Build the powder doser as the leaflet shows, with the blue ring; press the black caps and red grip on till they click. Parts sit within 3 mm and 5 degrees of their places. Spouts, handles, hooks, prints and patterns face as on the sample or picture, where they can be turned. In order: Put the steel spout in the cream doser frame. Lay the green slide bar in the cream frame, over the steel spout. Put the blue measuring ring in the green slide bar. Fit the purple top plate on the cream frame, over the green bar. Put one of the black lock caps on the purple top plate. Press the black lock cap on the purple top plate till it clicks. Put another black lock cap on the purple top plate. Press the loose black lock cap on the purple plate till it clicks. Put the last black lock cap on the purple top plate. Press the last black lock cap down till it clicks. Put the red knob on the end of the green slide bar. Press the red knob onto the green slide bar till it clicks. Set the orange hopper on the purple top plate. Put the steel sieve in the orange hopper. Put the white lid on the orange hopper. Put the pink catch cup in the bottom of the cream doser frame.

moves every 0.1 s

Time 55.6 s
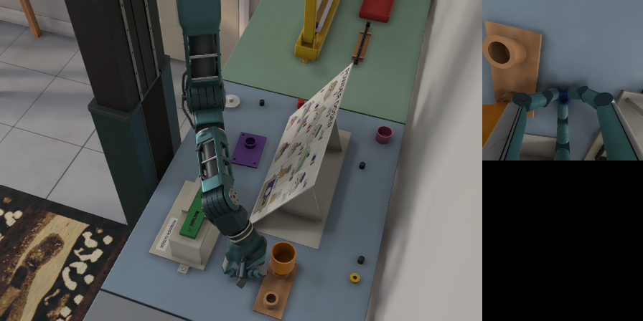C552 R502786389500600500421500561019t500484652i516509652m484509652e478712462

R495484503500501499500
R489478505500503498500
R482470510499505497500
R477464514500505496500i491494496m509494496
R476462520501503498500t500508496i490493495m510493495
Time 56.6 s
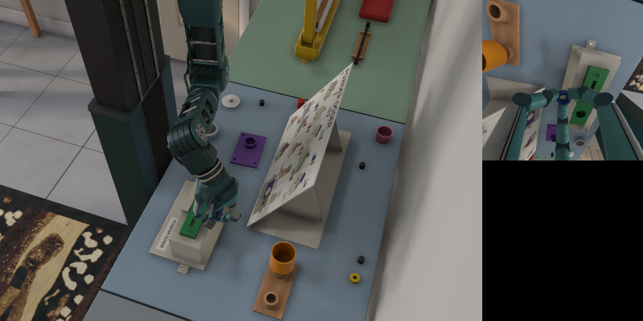C552 R485754410499600505419496558018t500484652i516509652m485509652e481710481

R483491539499489501500
R485498534498490499500
R488505527498492498500
R491511519499494499500i488492494m512492494
R495515512499496500500t500508497i490493495m510493495
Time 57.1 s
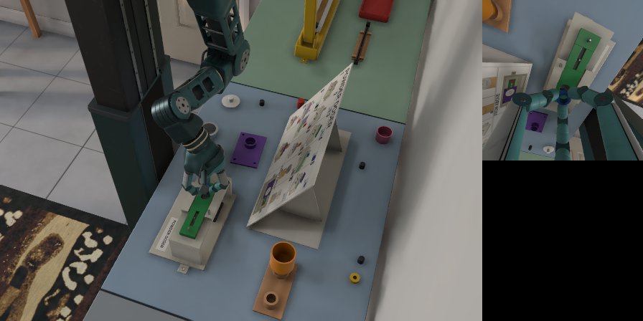C552 R478753427500600501411499545018t500484652i516509652m484509652e492706492

R497515506t500506497i492495496m508494496
R499512503i492494496m508494496
R499508501i492494496m508494496
R500505500i492494496m508494496
Ri492494496m508494496
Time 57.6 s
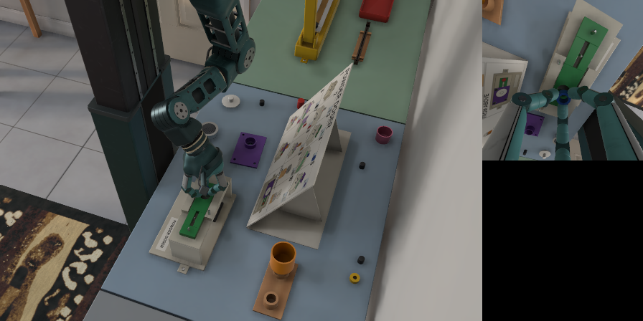C552 R477758429499600500410499543019t500484652i516509652m484509652e495705493

R500501500i492494496m508494496
Ri492494496m507494496
Ri492494496m507494496
Ri492494496m507494496
Ri492494496m508493496
Ri492494496m508493496
R500502500i492494496m508493496
R500505499i492494496m508493496
R500508499i492494496m507493496
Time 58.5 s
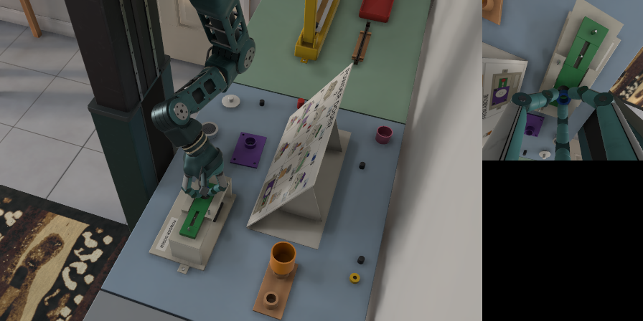C552 R477758428499600500410499543019t500484652i516509652m484509652e495705493

R500508499i492494496m507493496
R500508499i492494496m507493496
Ri492494496m508493496
Ri492494496m507493496
Rt500507497i492494496m508492495
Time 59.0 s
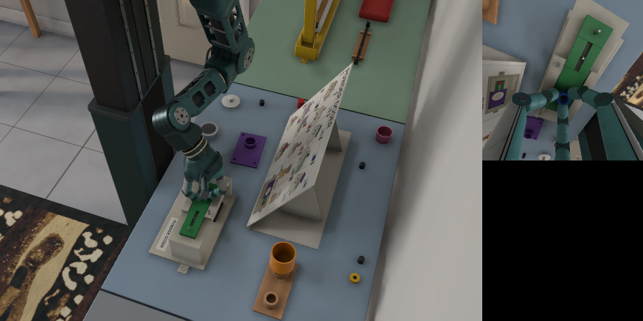C552 R477761428499600500410499543019t500484652i516509652m484509652e494705493

Ri493494496m507493495
Rt500505498i494495497m506495497
Rt500502499i498498499m502498499
R500500500t500499500i501500500m499500500
Rt500499500m499501500
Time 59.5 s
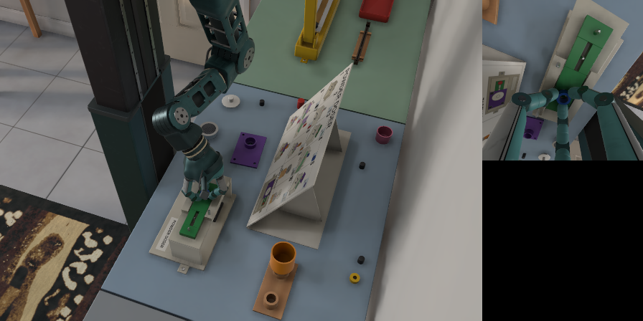C552 R477761428499600500410499543021t500483652i517510652m483510652e494705493

Rt500498500i501501500m498501500
Rt500498500i502501500m498501500
R500500500t500495500i504502500m496502500
Rt500495500i503502500
Rt500496500
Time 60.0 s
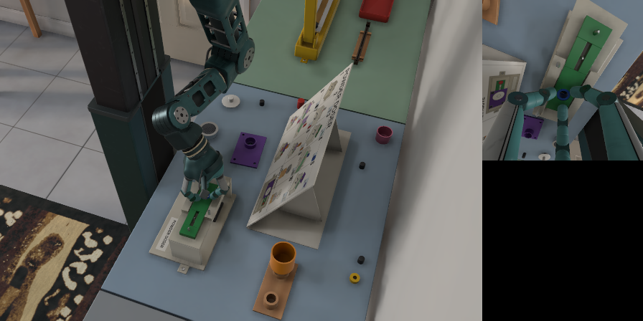C552 R477760428499600500410499543029t500478652i521512652m480512652e494705493

hold
Rt500499500
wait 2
R500495500
R501486500500499500500t500496500i503502500m497502500
R506476501500495500500t500493500i506503500m494503500
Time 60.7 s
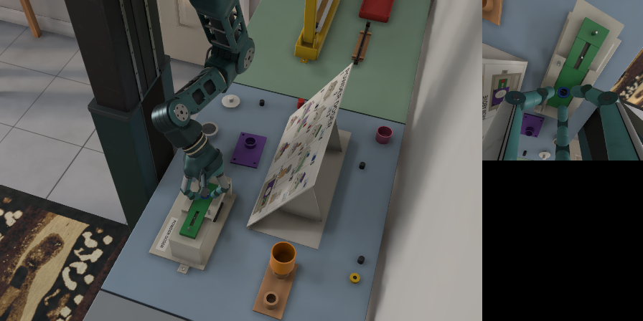C552 R477757428499600500410499543033t500475652i522513652m478513652e494705493

R511470501499491500500
R517472502499487499500
R521477503499484499500
R523484503499482500500
R524489503499482500500
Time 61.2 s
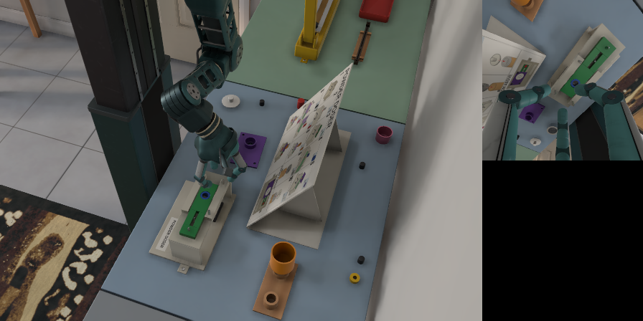C552 R487744429499600498402500519045t500469652i527516652m473516652e486706495

R524492503499482499500
R524494503499482499500
R523496503499482500500
R523497503498482500500
R524498503498482500500
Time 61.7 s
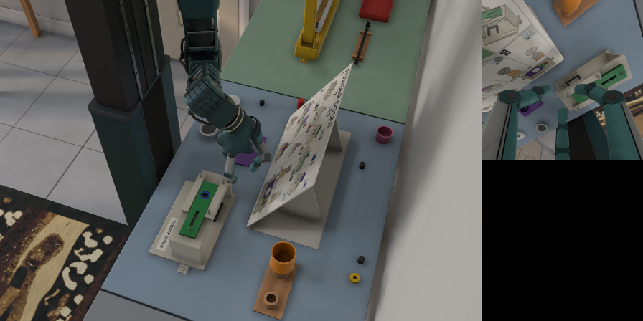C552 R499740431500600495401499485046t500469652i527516652m473516652e475707492

R524498504498482500500
R524498505499482500500
R523499507499482500500
R523499508498483500500
R524499510497483500500
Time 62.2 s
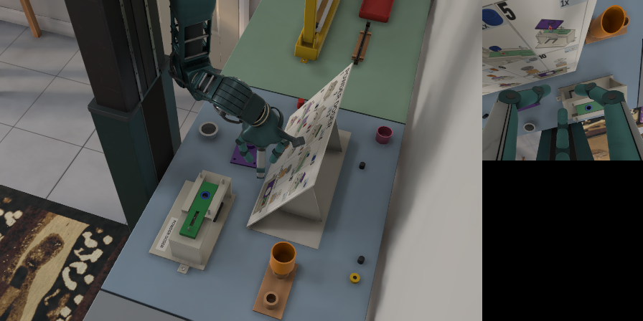C552 R512738434501600492412497453046t500469652i527516652m473516652e468709483

R524499513497482500500
R524499516497482500500
R524499519497483501500
R524499523496483501500
R524499530495482500500
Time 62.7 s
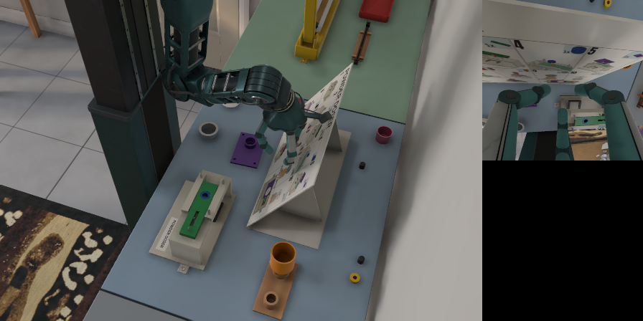C552 R526737443503599485432491427046t500469652i527516652m473516652e466710474

R523500537495483500500
R521501544495484501500
R517503548495485501500
R511506546495484501500
R505509541497483502500
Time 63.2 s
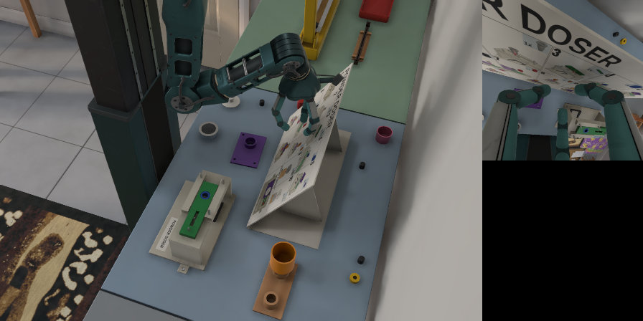C552 R536738465506597476457481412046t500469652i527516652m473516652e467711465

R499512534499483503500
R495514527500483504500
R491515522501482505500
R488516518502482505500
R486517514503483505500
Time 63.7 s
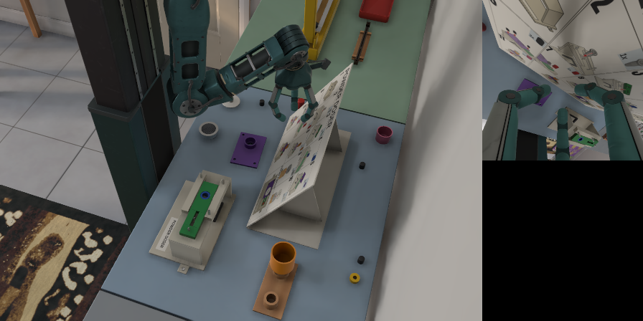C552 R533745480507597477489478403046t500469652i527516652m473516652e468711462

R485517511503483505500
R483517509503483504500
R482518508504483504500
R481518506504483505500
R481518505504483505500
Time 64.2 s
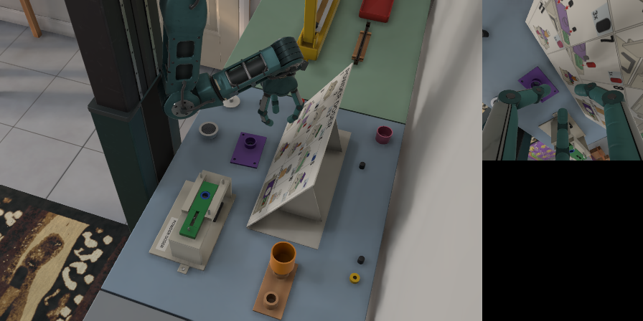C552 R524754485505599485522484404046t500469652i527516652m473516652e463710460

R481519505505483504500
R481520505505483503500
R481521505504483503500
R482522505504483503500
R483521504504485502500
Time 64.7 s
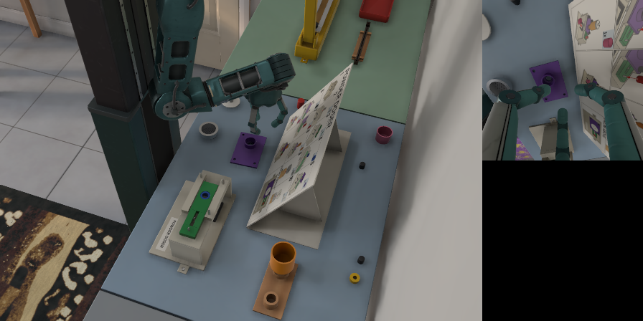C552 R513764488502600494553494415046t500469652i527516652m473516652e458709459

R485521504504487502500
R488520503503488502500
R490519503502490501500
R492519502502493501500
R495517501502495500500
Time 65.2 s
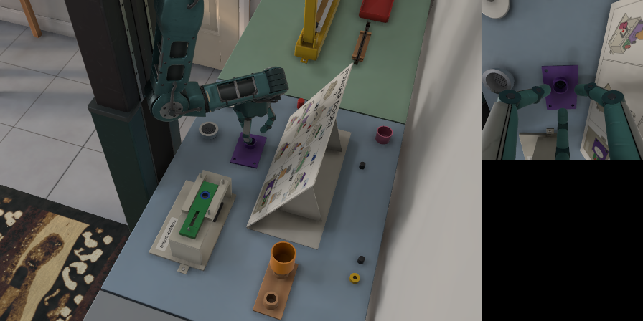C552 R507774490501600499568499427046t500469652i527516652m473516652e457709457

R498513501501497500500
R499508500
R500504500
hold
hold
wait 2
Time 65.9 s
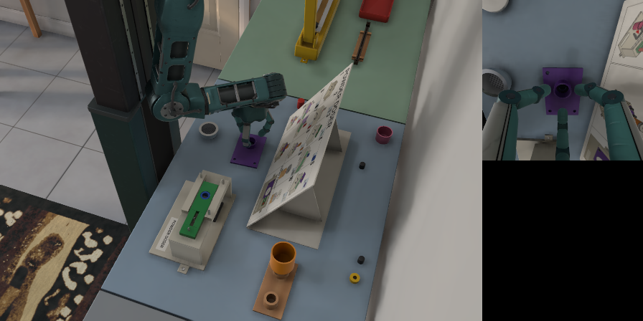C552 R506778490500600500571500429046t500469652i527516652m473516652e457709457

R500508500
R500515500500501500500t500502500i498499500m502499500
R500517500t500507500i493496500m507496500
R500515500t500501500i498499499m502499499
R500510500t500505498i492495497m508495497
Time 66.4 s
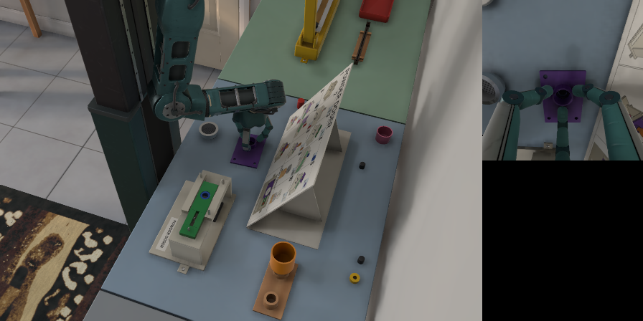C552 R506784491500600500570500429037t500473652i523513652m477513652e458709458

Rt500503500i497498500m503498500
Rm502499501
Rt500499500i499500500
Rt500504498i492496496m508496496
Rt500510495i486492492m514492492
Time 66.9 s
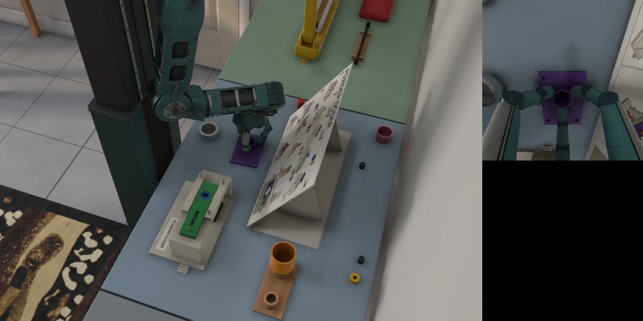C552 R506785490500600500570500429032t500475651i520512651m480512652e458709458

Rt500512495i484491492m516491491
Rm514492493
Ri486492493
hold
R500500500
R501494500
R501487500500501500500
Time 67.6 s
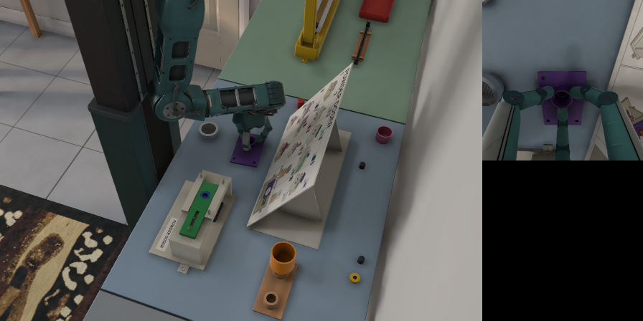C552 R506784490500600500570500429030t500475651i520511651m480511651e458709458

R504478498500506501500
R508472495500511502500
R511471494500515503500
R513474493499517503500
R514477493499518503500
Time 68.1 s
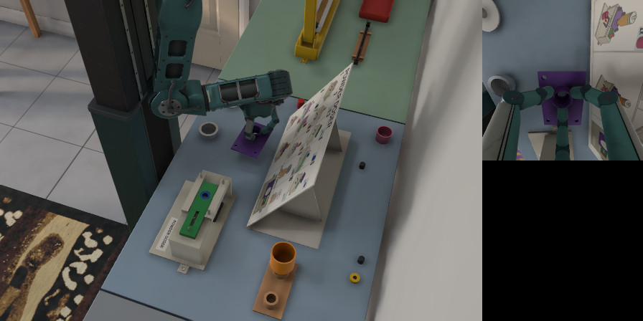C552 R510770488497600500554502416030t500475651i520511651m480511651e457709460

R514479493499518503500
R514481493499518504500
R514482493499518503500
R514483492498518503500
R513483492498518503500
